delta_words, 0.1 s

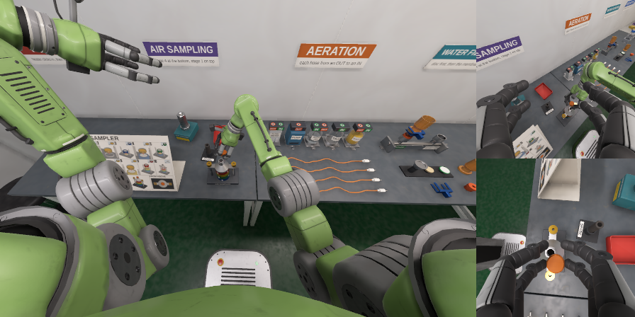R -79 565 435, -43 90 -4, -8 0 100, 17, tips 18 -18 145, 18 16 145, -18 21 147, -18 -22 147. L -235 189 418, 56 57 60, 73 0 -68, 85, tips 18 50 147, 18 -50 147, -18 -50 147, -18 50 147. Base. Camera 784, 0 82 57, 100 0 0

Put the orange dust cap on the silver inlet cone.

R left 14 down 16 near 13 ccw 5 open 1t500500500i500500500m500492498r500507498 L right 0 tipaway 0 open 1t500500500i500500500m500500500r500501500 B500500500
